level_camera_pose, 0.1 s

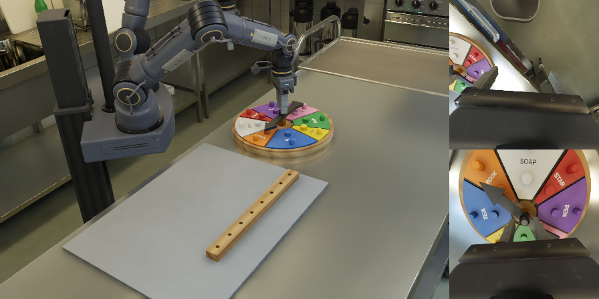R 150 727 1442, 0 100 0, -19 0 98, 38. L -23 588 1731, 0 100 0, -17 0 99, 110. Base. Camera 1666, -3 52 85, 100 6 0
R537682611500600500481500598038 L494647683500600500483500599110 B500500500

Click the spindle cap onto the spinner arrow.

R535671610500600500481500598038
